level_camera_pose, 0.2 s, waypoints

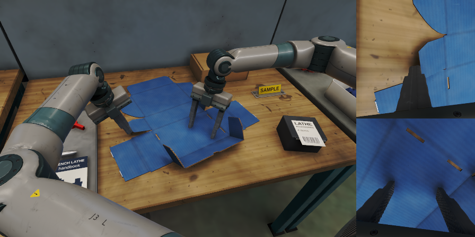R 121 595 575, -11 98 -17, 85 0 -53, 82. L -147 582 549, 29 94 17, 80 -34 49, 0. Base. Camera 612, 4 69 73, 100 -5 0
R530649394489598483585500447082 L463646387529594517580466549000 B500500500

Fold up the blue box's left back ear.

R530651393489598482585500447082 L470640391544586527573449544000
